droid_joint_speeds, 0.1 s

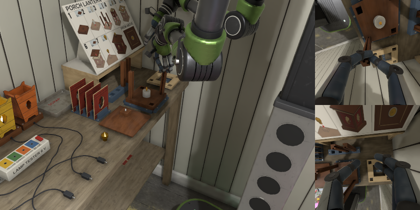R joints 16 9 93 47 -96 64, 584 -259 229, 42 6 -91, 14 -99 0, 32, tips 0 -25 145, 12 24 147, -12 24 147. L joints -47 7 86 -15 -51 -139, 435 -164 163, -2 -23 -97, 96 -28 5, 0, tips 0 10 144, 12 3 142, -12 -16 147. Torso joints 843. Base. Camera -115 742 668, 44 -71 -55, -83 -56 6

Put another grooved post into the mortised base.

[0.00, 0.00, 0.01, 0.00, 0.00, 0.00, 0.75, 0.000, 0.000, 0.000, 0.000, 0.000, 0.000, 0.000, 0.000, 0.000, 0.03, 0.23, -0.32, 0.07, -0.12, -0.07, 1.00, 0.000, 0.000, 0.000, 0.000, 0.000, 0.000, 0.000, 0.000, 0.000, 0.000, 0.000, 0.000, 0.00]
